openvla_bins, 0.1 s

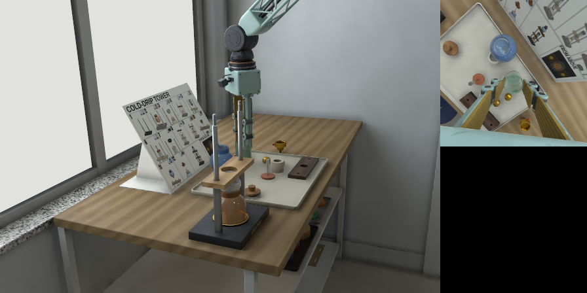R 80 -27 1516, 3 95 31, -35 -28 90, 53. Camera 546, -3 -95 -31

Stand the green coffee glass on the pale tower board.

128 121 126 128 128 128 68
